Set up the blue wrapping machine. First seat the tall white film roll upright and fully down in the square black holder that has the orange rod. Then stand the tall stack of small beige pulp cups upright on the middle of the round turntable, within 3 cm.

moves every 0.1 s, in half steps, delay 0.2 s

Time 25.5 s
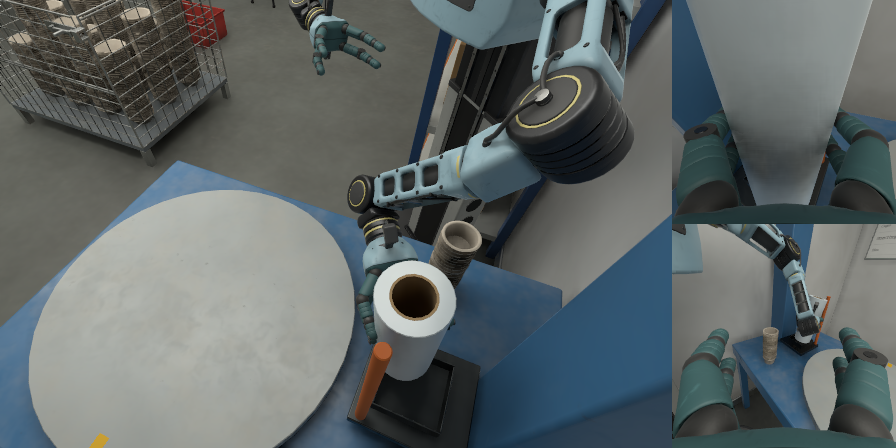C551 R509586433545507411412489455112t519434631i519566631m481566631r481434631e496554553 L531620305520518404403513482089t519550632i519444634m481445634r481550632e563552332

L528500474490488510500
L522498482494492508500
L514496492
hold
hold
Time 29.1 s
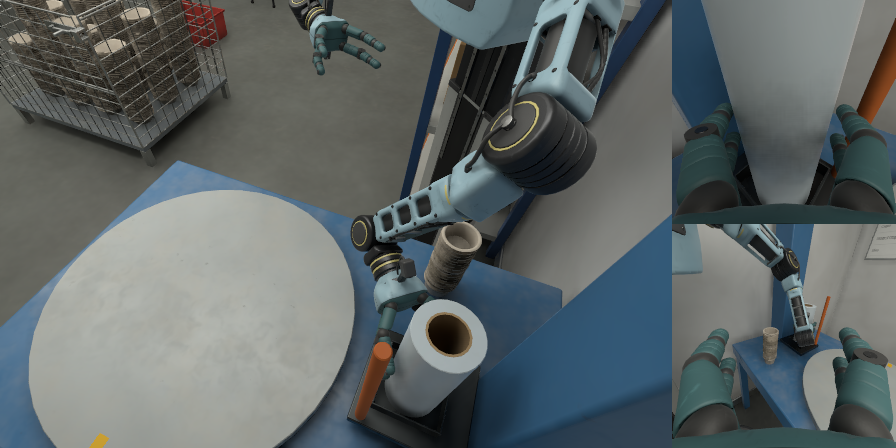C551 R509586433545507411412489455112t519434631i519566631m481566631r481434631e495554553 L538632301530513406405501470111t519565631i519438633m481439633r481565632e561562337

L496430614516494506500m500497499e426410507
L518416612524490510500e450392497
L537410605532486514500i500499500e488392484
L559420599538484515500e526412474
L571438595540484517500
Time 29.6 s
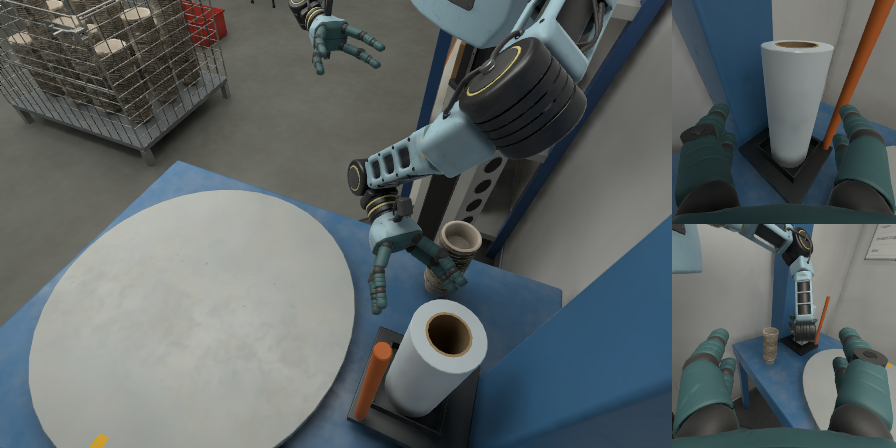C551 R509586434545507411412489455112t519434631i519566631m481566631r481434631e495554553 L537619322531524408405499468112t519566631i519435631m481434631r481566631e551548337

L579468595542486517500
L579494593540486515500
L573516587536488513500
L565528577530488512500
L555530563524490508500
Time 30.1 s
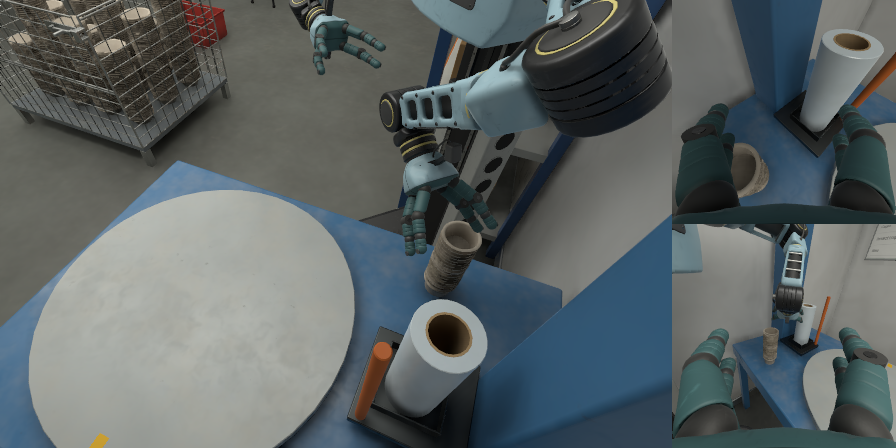C551 R510586434545507411412489455112t519434631i519566631m481566631r481434631e495554553 L551611342533554422409498460112t519566631i519434631m481434631r481566631e560536331

L545530553518492506500
L535524540512494504500
L524520528508496504500
L514512516
hold
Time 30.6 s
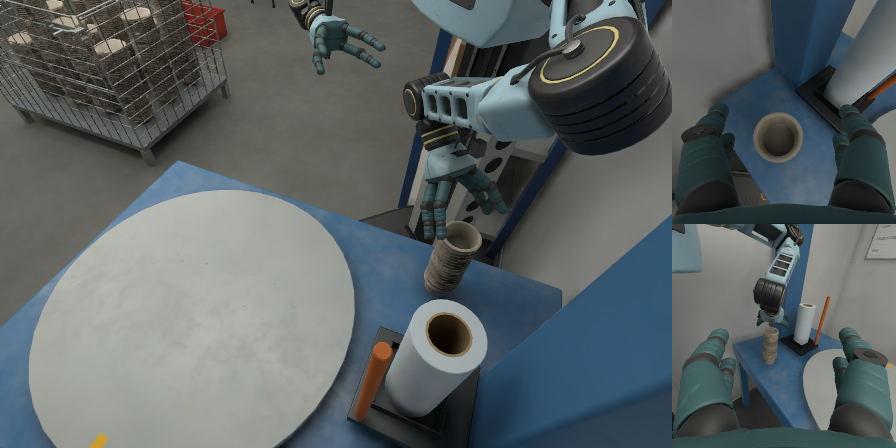C551 R509586434545507411412489455112t519434631i519566631m481566631r481434631e495554553 L561617354534566433411500455112t519566631i519434631m481434631r481566631e563540330

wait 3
L502498500
L502500500t500494500i500506500m500506500r500494500
L502512500t500488500i500512500m500512500r500488500
L502526498t500489500m500511500r500488500
L504548496t500497500i500502500m500502500r500498500e480520510
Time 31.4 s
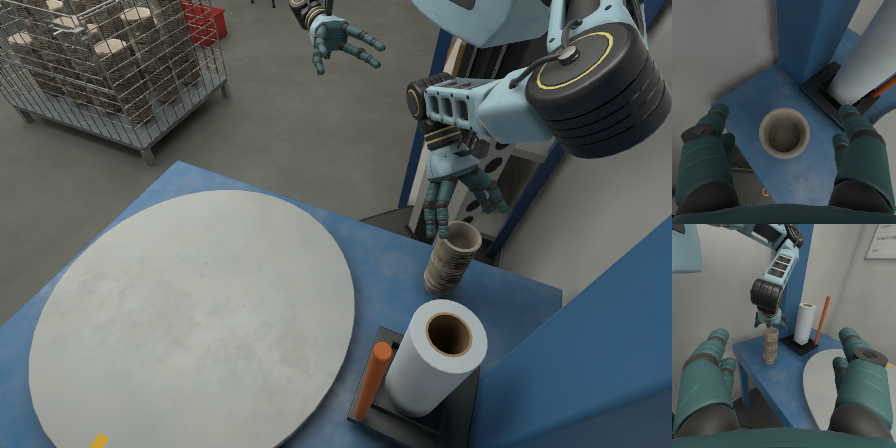C551 R509586434545507411412489455112t519434631i519566631m481566631r481434631e495554553 L562618356534567434411500454112t519564631i519435631m481435631r481565631e563542330

L504564496t500492501i500513502m500514502r500486502
L504572496t500498500i500504500m500503500r500497500
L504570496t500490501i500515501m500515501r500484501
L504562496t500501499i500498498m500498498r500503498
L504554496t500493500i500510500m500510500r500489500
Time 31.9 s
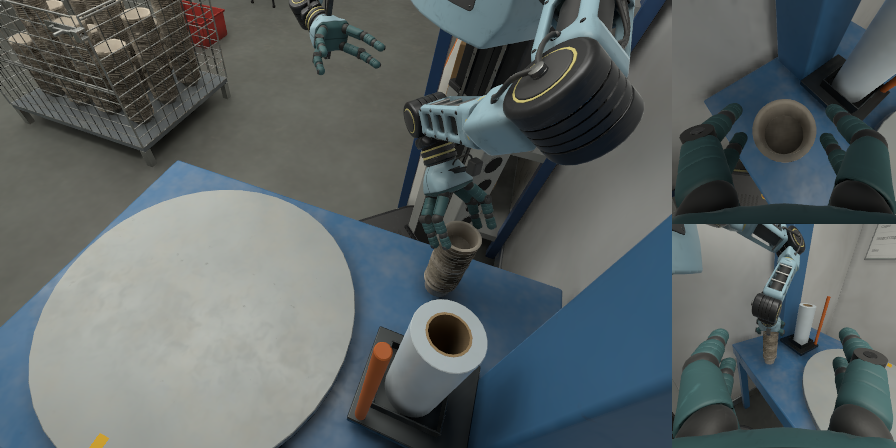C551 R509586434545507411412489455112t519434631i519566631m481566631r481434631e495554553 L562627355534567434411500454088t519552632i519448633m481448633r481551632e560546332

L502540498t500504499i500494499m500494499r500507499
L502528498
L502516500i500493499m500493499e506512502
hold
hold
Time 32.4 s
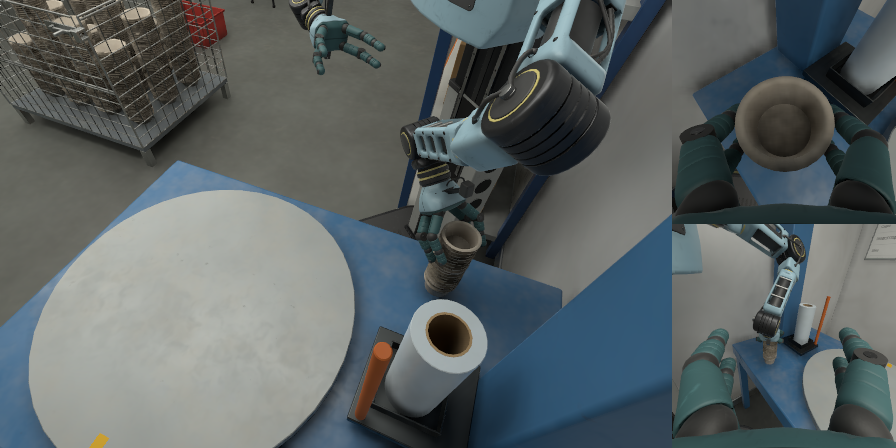C551 R509586434545507411412489455112t519434631i519566631m481566631r481434631e495554553 L563639354534567434411500454082t519550631i519452632m481452632r481548632e557552335

hold
hold
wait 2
L502502498
L502502496
hold
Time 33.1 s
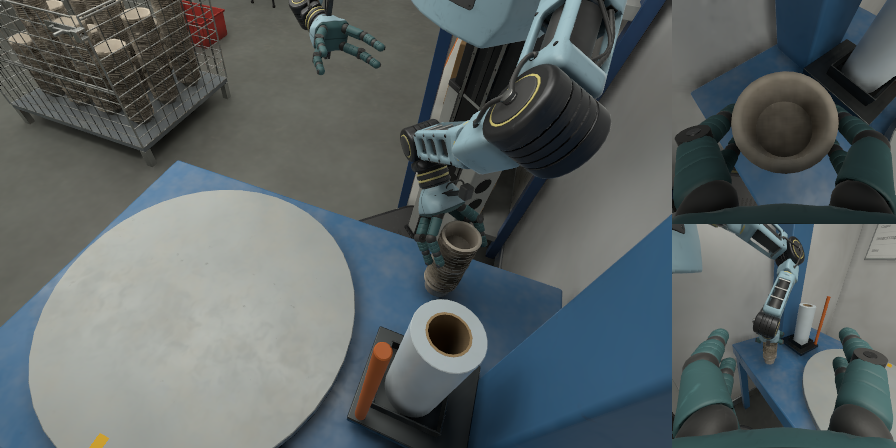C551 R509586434545507411412489455112t519434631i519566631m481566631r481434631e495554553 L563640354534567434411500454087t519552631i519448631m481448631r481552631e558553335

hold
hold
Lt500496500i500504500m500504500r500496500
Lt500488500i500511500m500511500r500489500
Li500511500m500511500r500489500
Lt500489500i500511500m500511500r500489500
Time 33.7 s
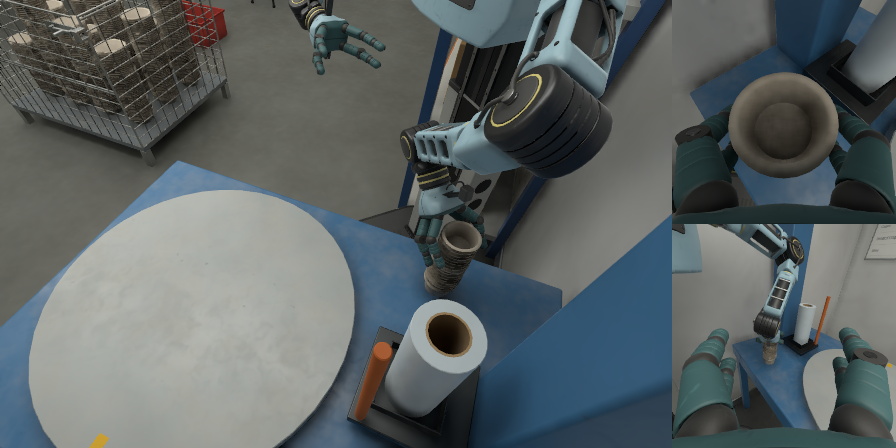C551 R509586434545507411412489455112t519434631i519566631m481566631r481434631e495554553 L563641354534567434411500454083t519549631i519450631m481450631r481550631e558553335

Lt500490500i500511500m500511500r500489500
Lt500495500i500505500m500499500r500501500
Lt500501500i500505500
Lt500497499m500505499r500495499
Lt500493499i500509499m500512499r500489499
Lt500489499i500513498m500515499r500484499
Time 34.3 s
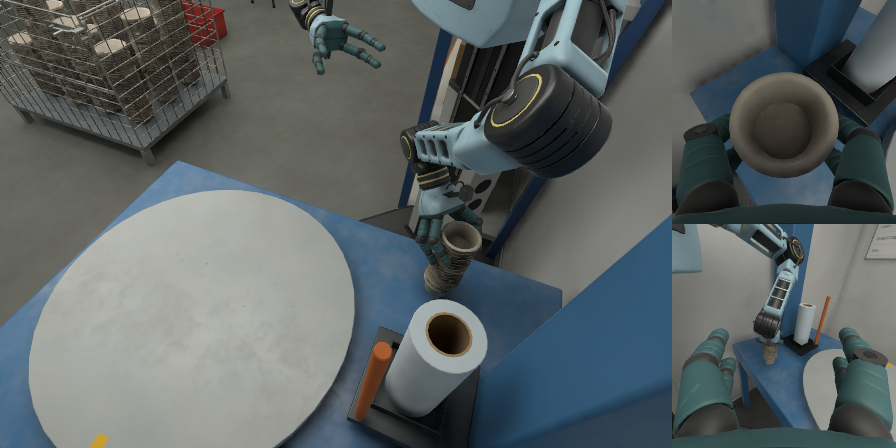C551 R509586434545507411412489455112t519434631i519566631m481566631r481434631e495554553 L563641354534567434411500454058t519537631i519463631m481457631r481542631e558553335

L500498502r500486499
L500484502500504500500i500513498m500514499
L496466500500506500500t500492499m500515499
L482442498500512500500
L460426497500516500500
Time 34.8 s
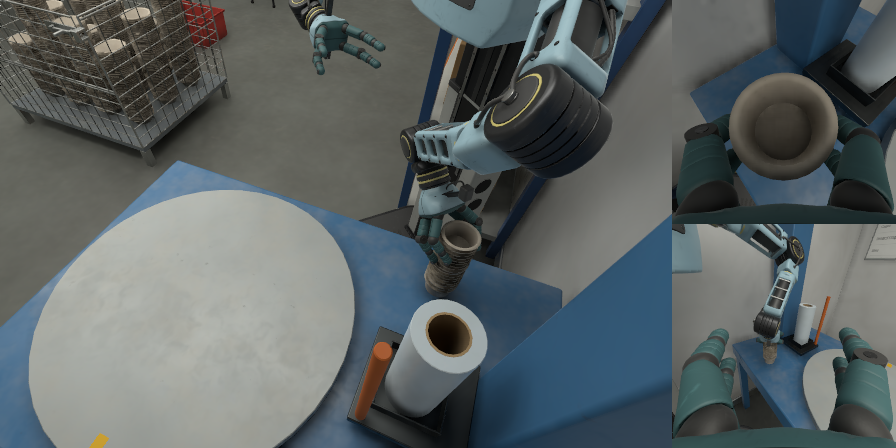C551 R509586434545507411412489455112t519434631i519566631m481566631r481434631e495554553 L563640354534567434411500454054t519534631i519464631m481459631r481539631e558553334

L428426493500524500500
L400436489498530500500
L378456488498536500500
L368474486498538500500
L362488486500542500500e444472527
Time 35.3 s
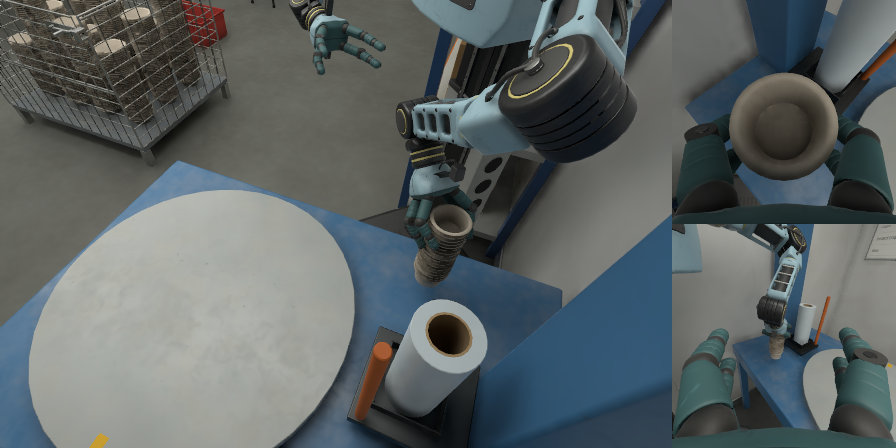C551 R510586434545507411412489455112t519434631i519566631m481566631r481434631e495554553 L552627352524568431406500467054t519535631i519464631m481459631r481539631e558544333

L362494486500544500500e446470527
L362498486500548500500
L362498486500550502500
L362498486500552502500e472486518
L362498484500552502500e484500512
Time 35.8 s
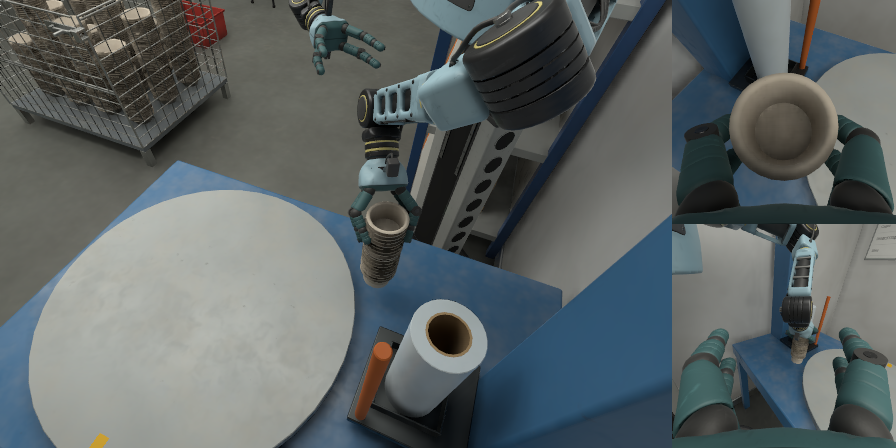C551 R509586434545507411412489455112t519434631i519566631m481566631r481434631e495554553 L523624349504567426400501495054t519535631i519464631m481459631r481539631e547538337

L362500484500552502500
L364502482500550502500
L362502482500550502500
L362500484500550502500
L360500484500548502500
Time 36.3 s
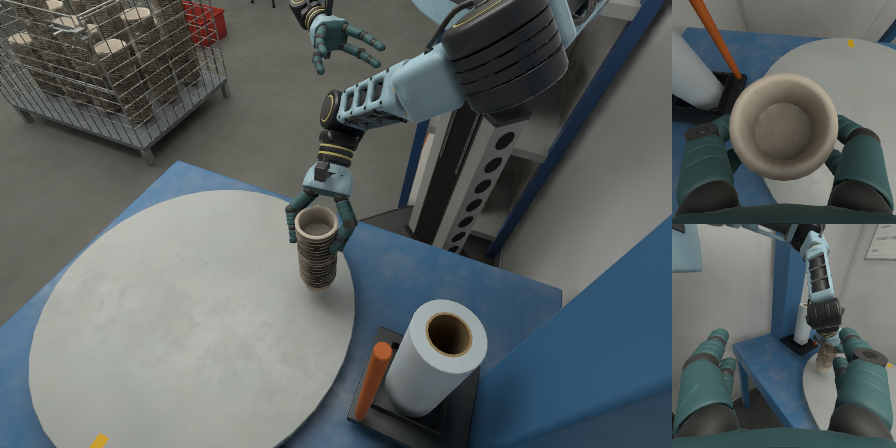C551 R509586434545507411412489455112t519434631i519566631m481566631r481434631e495554553 L493624346478567429405501531054t519535631i519464631m481459631r481539631e542537341

L362502484502546502500e470502526
L364504484502542502500
L368504484502540502500e474528528
L380504486500534502500e476540530
L396506487500528502500e476538534
